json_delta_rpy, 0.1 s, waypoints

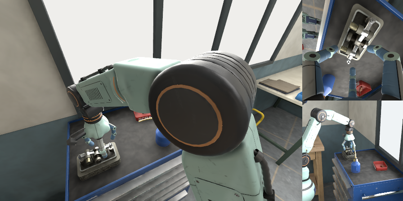R 437 199 105, 1 0 -100, 100 -6 1, 81, tips 0 -49 147, 42 24 147, -41 24 147. Base. Camera 52 171 566, 73 -37 -58, -45 -89 0

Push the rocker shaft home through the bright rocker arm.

{"arm": {"position": {"x": 0.0, "y": 0.0, "z": 30.0}, "rotation": {"roll": 0.0, "pitch": 0.2, "yaw": 0.4}, "thumb": {"thumb_x": 0.0, "thumb_y": -0.7, "thumb_z": 0.1}, "index": {"index_x": 0.1, "index_y": 0.2, "index_z": 0.0}, "middle": {"middle_x": 0.2, "middle_y": -0.4, "middle_z": -0.1}}, "base": {"forward": -0.2, "left": 0.4, "turn_left": 0.0}}
